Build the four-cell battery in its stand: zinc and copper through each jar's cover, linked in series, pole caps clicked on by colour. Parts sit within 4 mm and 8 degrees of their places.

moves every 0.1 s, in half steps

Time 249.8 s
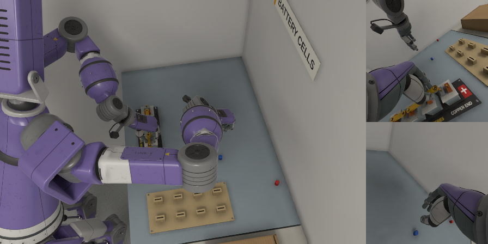C555 R529760422500600500590500543018t515530625i524563625m506563625r490540566e506681341 L464765414500600500401500485007t515467624i523445625m506445626r490458556e404688472

Le500500500
L500502500
hold
hold
L501502498502500501500i499506498m498509495
L504502496503502504500
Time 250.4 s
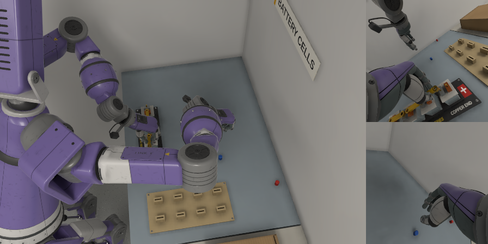C555 R529760422500600500590500543018t515530625i524563625m506563625r490540566e506681341 L464766414500600500401500486007t514468625i523446625m507445626r490457556e405688472

L506504492502504505500
L508504493502504505500
L503506495
L501506498
L500508500
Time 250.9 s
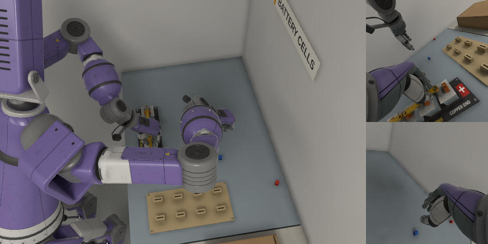C555 R529760422500600500590500543018t515530625i524563625m506563625r490540566e506681341 L465767413497600501401497488007t514468625i523446625m506446625r490457556e407688470

L500508500
L500508500
L500508500
L500508500
L500510500
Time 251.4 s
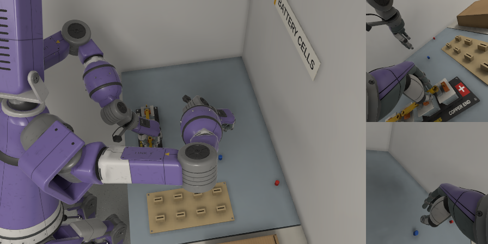C555 R529760422500600500590500543018t515530625i524563625m506563625r490540566e506681341 L465769413497600501401497488007t514468625i523446625m506446625r490457556e407690470

L500512500e497518501
L500512500e497520501
hold
hold
hold
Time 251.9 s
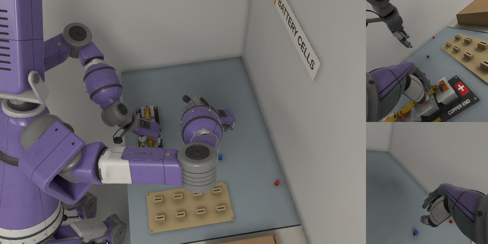C555 R529760422500600500590500543018t515530625i524563625m506563625r490540566e507681341 L465771413497600501401497488007t514468625i523446625m506446625r490457556e407693470

hold
R501496498500504500500t500497500i500504500m501504500 Lt500490497i500504499m500506497
R500494496500508500500t500495500i500505500m501505500 Lt500498500i500501500m500501500
R499502493500518500500m500505500 Lt500501500i500499500m500499500
R499516488500528500500 Lt500501500i499498500m500499500
R501526485500538500500 Lt500501500i500498500m500498500
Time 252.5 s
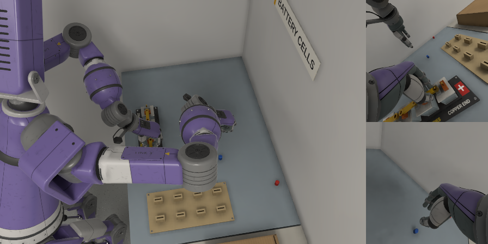C555 R529760420500600500595500532027t515526625i524568625m506568625r490540566e507682342 L465771413497600501401497488011t514470625i523444625m506444626r490457556e407693470

R502528483500540500500 L500498500t500502500i500497500m500498500
R502528483500540500500 L500482500t500504500i500494500m500493500r500501502
R501530480500542500500 L500462500t500502499i500494500r500502506
R501532480500542500500 L498446508t501499499r500503507
R500534482500542500500 L498438517500498500500t501497499r500502506
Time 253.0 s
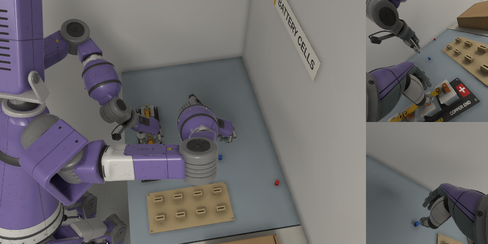C555 R530768415500600501600500495028t515525625i524568625m506569625r490540566e507686349 L465764413497600501401497488020t514472625i523438625m506437626r490459561e406689471

R502540483498542499500 L497440532500496500500r500500504e477448520
R502546483498542499500 L494444546500494500500r500500503
R501556485500536500500 L491452567500494500500
R500562487500530500500 L490454587500492500500
R500554491500518500500 L488464599500490500500
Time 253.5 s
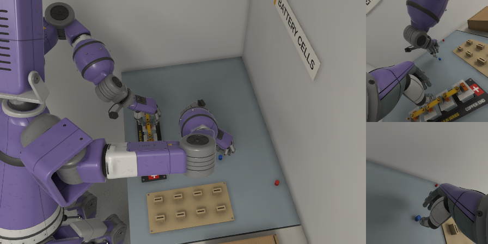C555 R530781411500600500593500463028t515525625i524568625m506569625r490540566e506693356 L463751427497600501402497483018t515470624i523437625m506437626r490460566e395677479

R499538497 L487472605500488500500e424470535
R500518500 L486478607500488500500
R500508500500500500500 L488476608501490498500
L486478607499490497500
L487476610499488497500
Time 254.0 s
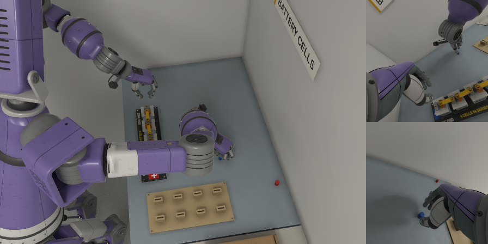C555 R530786411500600500591500459028t515525625i524568625m506569625r490540566e506696359 L460744455498600501404499473018t515470624i523437625m506437626r490460566e375672486

L486478607500488500500e443486511
Re501494503 L488478608500490500500e450482506
L486478607501490498500
L487474605501488498500
L485482605500488500500
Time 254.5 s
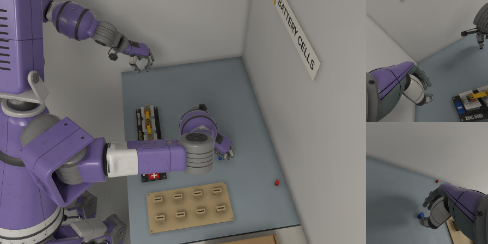C555 R530786411500600500591500459028t515525625i524568625m506569625r490540566e506695359 L456738483499600500407499464018t515470624i523437625m506437626r490460566e362670488

L490478600501490498500
L490482587501492498500
L492488565500494500500e491496500
L495500540500496500500
L499508520
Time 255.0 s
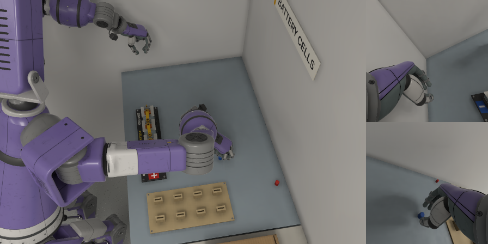C555 R530786411500600500591500459028t515525625i524568625m506569625r490540566e506695359 L453734502500600500409500458018t515470624i523437625m506437626r490460566e358670488

L498510508
hold
hold
L501500498
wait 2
R500512500
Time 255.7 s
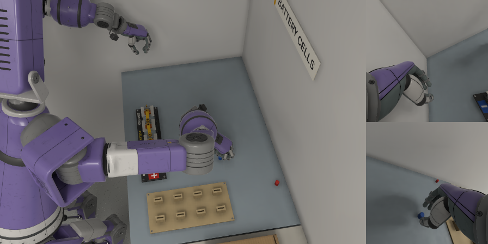C555 R530786411500600500591500459028t515525625i524568625m506569625r490540566e506695359 L453736503500600500409500458018t515470624i523437625m506437626r490460566e358671489

R500526500
R500532500
R502526501
R500514500
hold
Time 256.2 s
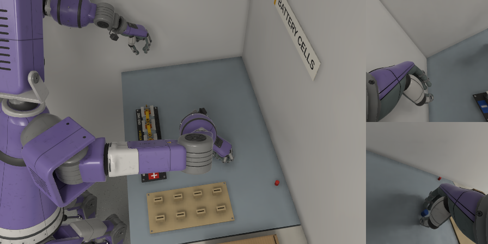C555 R530792411500600500591500459028t515525625i524568625m506569625r490540566e505699361 L453736503500600500409500458018t515470624i523437625m506437626r490460566e358671489

hold
Rt500505500i500497500m500498500
Rt500508500i500495500m500495500
Ri500495500
Rt500506500i500494500m500495500
Rt500505500i500494500m500495500
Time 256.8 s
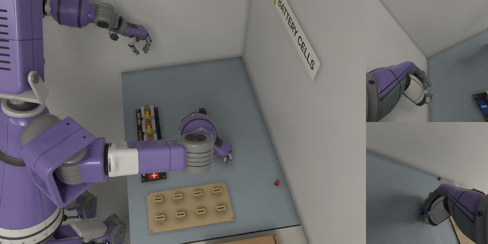C555 R530792411500600500591500459015t515533625i524562626m506563625r490540566e505699361 L453736503500600500409500458018t515470624i523437625m506437626r490460566e358671489

Rt500505500i500494500m500495500
Rt500506500i499494500m500495500
Rt500501499i499499499m500495500
Rt501505499i499497499m500499500
Rt501510496i499495498m500498498r500500499
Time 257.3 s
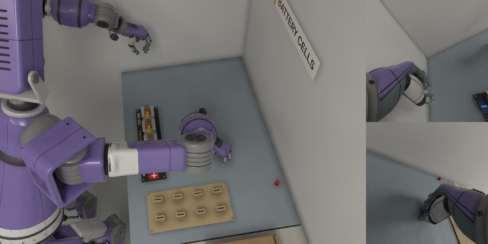C555 R530792411500600500591500459008t515535625i524558626m506558626r490540566e505699361 L453736503500600500409500458018t515470624i523437625m506437626r490460566e358671489

Rt501513496i499494498m500498498r500500497
Rt501509497
R500498500r500500497
R497478501r500500497
R494456504i499495499
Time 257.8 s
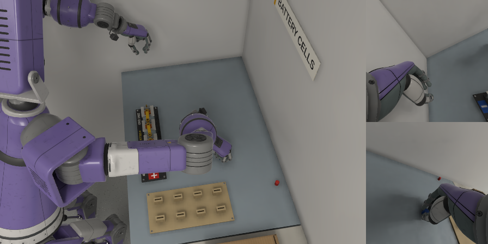C555 R530792411500600500591500460007t514537624i524558626m506559625r490541562e505698360 L453736503500600500409500458018t515470624i523437625m506437626r490460566e358671489

R485444512501496498500r500500497
R472444520500494500500
R455450531500490500500
R440454543498486499500r500501499
R424464553498482499500
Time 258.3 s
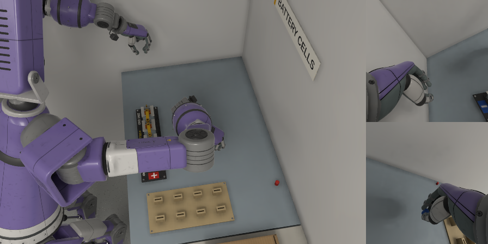C555 R521777417501600500594499466007t514537624i524558626m506559625r490541559e506692361 L453736503500600500409500458018t515470624i523437625m506437626r490460566e358671489

R413470561499480502500r500501499e491486558
R404476566499480502500r500501499
R403478567500480500500
R403480567500480500500
R406480567500478500500
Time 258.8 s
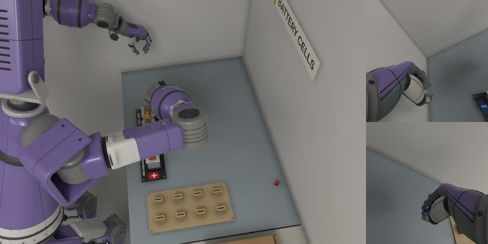C555 R497770433501600500599499483007t514537624i524558626m506559625r490542557e502690377 L453736503500600500409500458018t515470624i523437625m506437626r490460566e358671489

R407480565499478502500
R404480566499478502500
R404480566500480500500
R406480567502480501500
R408480566502480501500
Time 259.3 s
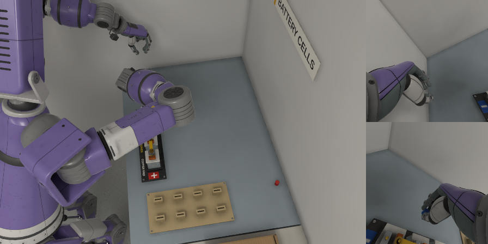C555 R473765450501600500600499502007t514537624i524558626m506559625r490542557e492690396 L453736503500600500409500458018t515470624i523437625m506437626r490460566e358671489

R414482559500480500500
R431486548500484500500
R452492534500488500500
R475506519
R487516507
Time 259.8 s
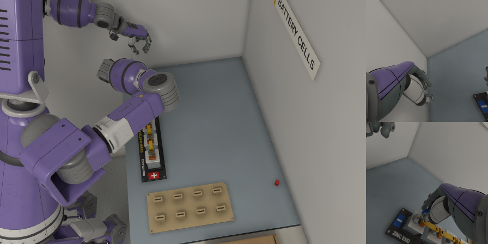C555 R457762461501600500599499514007t514537624i524558626m506559625r490542557e482690408 L453736503500600500409500458018t515470624i523437625m506437626r490460566e358671489

R497514501
R500506500
hold
hold
hold
R497504501
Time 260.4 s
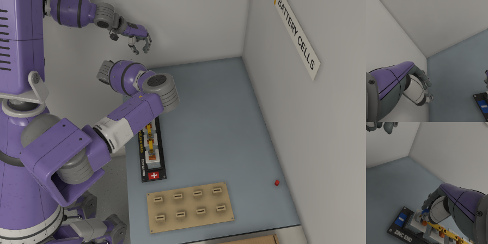C555 R456765461501600500599499514007t514537624i524558626m506559625r490542557e481691408 L453736503500600500409500458018t515470624i523437625m506437626r490460566e358671489

R496508500501498498500t502507498i499494498m500496498
R496510500
R498508499
R498508499
R500508500
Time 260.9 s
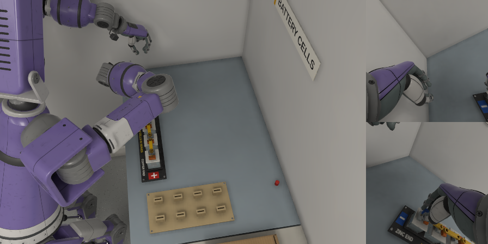C555 R456767461501600501599499515006t515537625i525557626m506559625r490542557e481692408 L453736503500600500409500458018t515470624i523437625m506437626r490460566e358671489

R500508500
R500506500
R500508500
R500510500
R500514500
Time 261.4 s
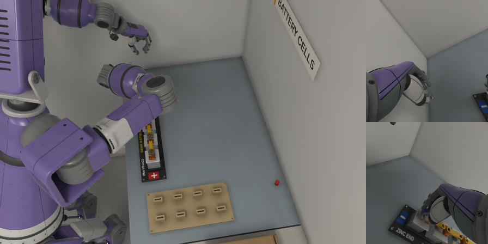C555 R456769461501600500599499515006t515537625i525557626m506558624r490542557e480694409 L453736503500600500409500458018t515470624i523437625m506437626r490460566e358671489

R500510500
hold
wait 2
Rt501504499i499497499m500499500
Rt499500500i500499500m500499500
Rt500499500i500501500m500501500
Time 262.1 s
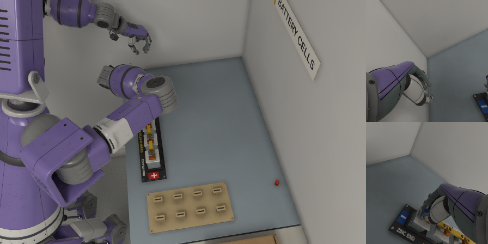C555 R456770461501600501599499515007t515536625i525558626m506559625r490542557e480694409 L453736503500600500409500458018t515470624i523437625m506437626r490460566e358671489

Rt500498500i500502500m500502500
Rt500498500i500503500m500503500
Rt500497500i500503500m500503500
Rt500494500i500508500m500508500r500499503
Ri499506499m500506500r500499505
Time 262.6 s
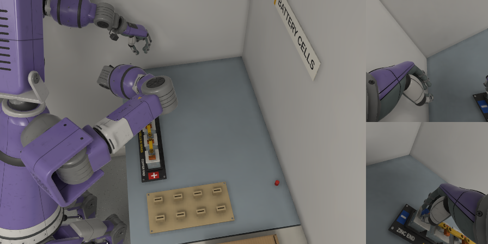C555 R456770461501600501599499515017t515532625i525563626m506564625r490542558e480694409 L453736503500600500409500458018t515470624i523437625m506437626r490460566e358671489

Ri499503499m500503500r500499506
Rm500498500r500499505
R500492500r500499504
R500478500
R506472501
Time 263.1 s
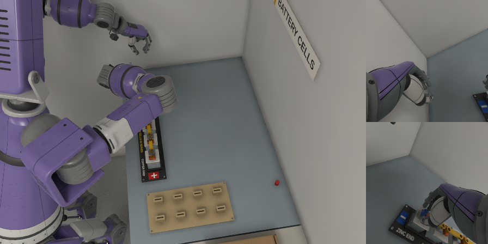C555 R456768461501600500599499515022t515528625i524566625m506565625r490540566e480693408 L453736503500600500409500458018t515470624i523437625m506437626r490460566e358671489

R514476503
R521488502
R525500504
R521508502
R511514501
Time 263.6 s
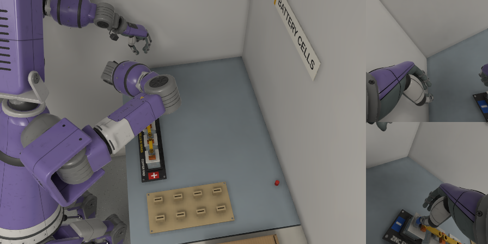C555 R461766462501600500599499515022t515528625i524566625m506565625r490540566e483691406 L453736503500600500409500458018t515470624i523437625m506437626r490460566e358671489

R502516501
R500518500
R501522498 L502502501500498500500
Rt502499500
R501516498
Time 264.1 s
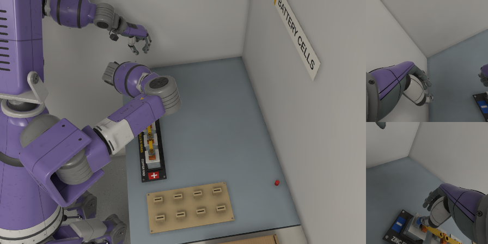C555 R461767462501600501599499515022t514529624i524566625m506565625r490540566e483692406 L453736503500600500410500457018t515470624i523437625m506437626r490460566e358671489

R501508498
R501500498
R500494500
R500492500t502499500
Rt501500500
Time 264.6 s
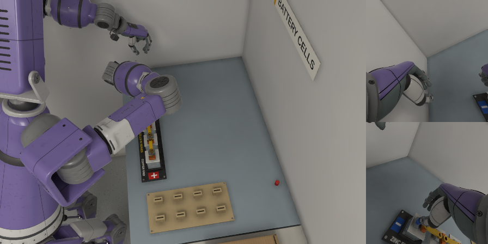C555 R461766462501600500599499515023t516528624i524566625m506565625r490540566e483691406 L453736503500600500410500457018t515470624i523437625m506437626r490460566e358671489

Rt499500500
hold
hold
R500484500t500497500i500503500m500503500
R500470500
R507468495500502500500t500498500i500502500
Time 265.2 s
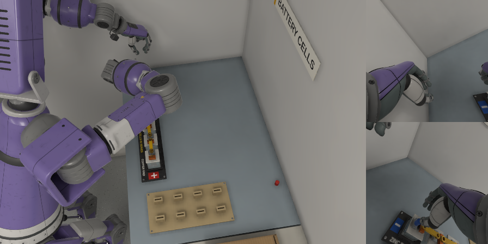C555 R461763462501600501599499515025t515527624i524567625m506567625r490540566e483689406 L453736503500600500410500457018t515470624i523437625m506437626r490460566e358671489

R518482487500504500500
R538498474503510499500 L500500500
R555508463503514499500
R575516450505520498500
R586518441505524498500
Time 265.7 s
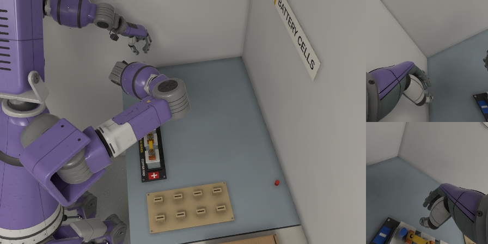C555 R472762454502600503600498505028t515525624i524568625m506568625r490540566e491688398 L453736503500600500410500457018t515470624i523437625m506437626r490460566e358671489

R591520436505524498500
R592518434504524497500
R593520435504524497500
R592518437505524498500e531498430
R593520435505526498500
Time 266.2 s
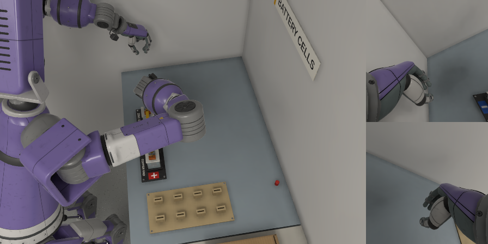C555 R496767438505600507599496483028t515525624i524568625m506568625r490540566e501689379 L453736503500600500410500457018t515470624i523437625m506437626r490460566e358671489

R590516438505524498500
R591518436505524498500
R592518437506524496500
R591520436504524496500
R592520434504526497500
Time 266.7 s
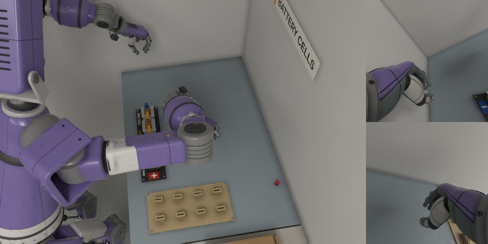C555 R520771422509599510593496462028t515525624i524568625m506568625r490540566e506690362 L453736503500600500410500457018t515470624i523437625m506437626r490460566e358671489

R590518438505524498500
R592518437505524498500e503502454
R593518435505524498500e502502461
R591516436506524496500e501504467
R591518436506526496500
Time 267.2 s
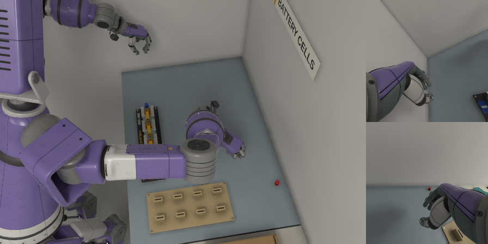C555 R541776408511599512583497445028t515525624i524568625m506568625r490540566e507692350 L453736503500600500410500457018t515470624i523437625m506437626r490460566e358671489

R591518436506526496500
R590518438505524498500
R592518437504524497500
R589518440504524497500
R584516441506522496500
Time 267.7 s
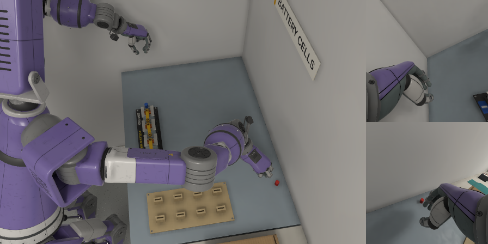C555 R567781390517598514567499426028t515525624i524568625m506568625r490540566e506696348 L453736503500600500410500457018t515470624i523437625m506437626r490460566e358671489

R569514452505518498500
R551512465504514497500
R531516480501508498500
R513518491
R504514497
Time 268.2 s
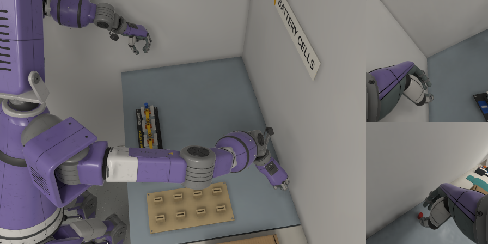C555 R579785382519597515559500420028t515525624i524568625m506568625r490540566e506701352 L453736503500600500410500457018t515470624i523437625m506437626r490460566e358671489

R502506501
hold
hold
R504506504500502500500
R508514506
